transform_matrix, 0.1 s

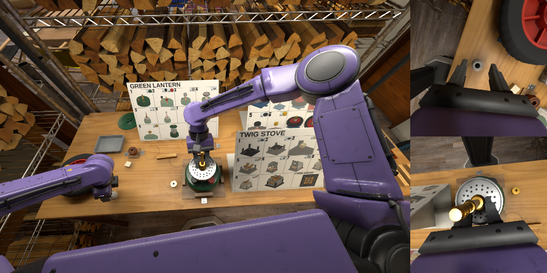R 364 -34 142, -45 -1 -89, -1 100 0, 31. L 327 359 72, -5 34 -94, 99 12 0, 50. Base. Camera 119 -10 713, 54 -8 -84, -15 -99 0
right matrix: -0.893 -0.012 -0.450 0.364 -0.011 1.000 -0.005 -0.034 0.450 0.000 -0.893 0.142; gripper: 0.031
left matrix: -0.116 0.992 -0.046 0.327 0.932 0.124 0.342 0.359 0.345 -0.003 -0.939 0.072; gripper: 0.050
base: 0.000 0.000 0.000

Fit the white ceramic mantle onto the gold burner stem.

right matrix: -0.893 0.005 -0.450 0.364 0.005 1.000 0.002 -0.034 0.450 0.000 -0.893 0.142; gripper: 0.021
left matrix: -0.116 0.992 -0.046 0.327 0.932 0.125 0.342 0.359 0.345 -0.003 -0.939 0.072
